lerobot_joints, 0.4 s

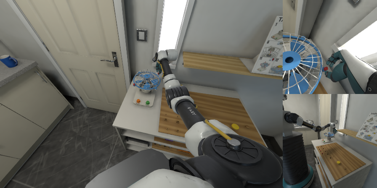R joints 54 26 50 18 -68 -4, 647 -490 195, 0 0 -100, 97 -23 0, 18, tips 15 30 124, 24 64 125, 6 63 125, -10 41 65, -22 40 59. Torso joints 385. Base. Head -26 47. Camera 72 -40 705, 60 -30 -74, -44 -90 1
{"j1.pos": 54.4, "j2.pos": 25.6, "j3.pos": 49.8, "j4.pos": 17.8, "j5.pos": -68.3, "j6.pos": -3.9, "grip.pos": 19, "thumb_x.pos": 14.9, "thumb_y.pos": 30.4, "thumb_z.pos": 124.1, "index_x.pos": 24.1, "index_y.pos": 63.7, "index_z.pos": 125.1, "middle_x.pos": 6.5, "middle_y.pos": 63.4, "middle_z.pos": 124.8, "ring_x.pos": -9.6, "ring_y.pos": 41.0, "ring_z.pos": 64.8, "little_x.pos": -21.9, "little_y.pos": 39.6, "little_z.pos": 59.2, "t1.pos": 384.5, "forward.pos": 0.0, "left.pos": 0.0, "turn_left.pos": 0.0, "pan.pos": -26.1, "tilt.pos": 47.1}

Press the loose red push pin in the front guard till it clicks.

{"j1.pos": 58.8, "j2.pos": 26.1, "j3.pos": 42.0, "j4.pos": 20.9, "j5.pos": -67.7, "j6.pos": -5.9, "grip.pos": 17, "thumb_x.pos": 14.9, "thumb_y.pos": 32.5, "thumb_z.pos": 124.1, "index_x.pos": 24.1, "index_y.pos": 61.6, "index_z.pos": 125.1, "middle_x.pos": 6.5, "middle_y.pos": 61.5, "middle_z.pos": 124.9, "ring_x.pos": -9.6, "ring_y.pos": 40.0, "ring_z.pos": 65.7, "little_x.pos": -21.2, "little_y.pos": 38.6, "little_z.pos": 59.2, "t1.pos": 384.5, "forward.pos": 0.0, "left.pos": 0.0, "turn_left.pos": 0.0, "pan.pos": -26.1, "tilt.pos": 47.1}
